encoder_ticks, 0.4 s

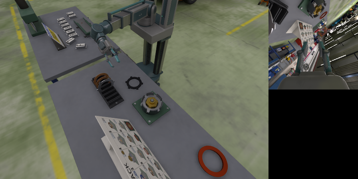R joints -23 97 89 89 63 -70 -36, 643 453 243, 4 92 -38, -79 27 56, 34. Torso joints 599. Base. Camera 862 976 735, -33 -49 -81, -82 58 -2
1790,3155,89,89,2761,1250,1644,34,599,0,0,2048

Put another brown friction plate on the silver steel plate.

1913,3037,97,97,2967,1134,1540,34,599,0,0,2048
